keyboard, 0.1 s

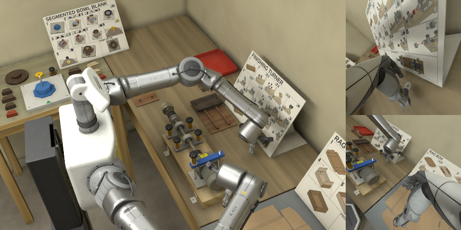R 104 1245 968, -24 97 6, 75 14 65, 89, tips 10 -2 134, 25 104 136, 6 104 135, -12 104 131. L 221 1470 1408, 0 100 5, -12 5 -99, 20, tips 16 -26 122, 17 -76 123, 7 -47 80, -11 -43 72. Base. Camera 1492, -6 66 74, 100 9 0

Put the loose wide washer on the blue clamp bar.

R> x1 L> f4 w1
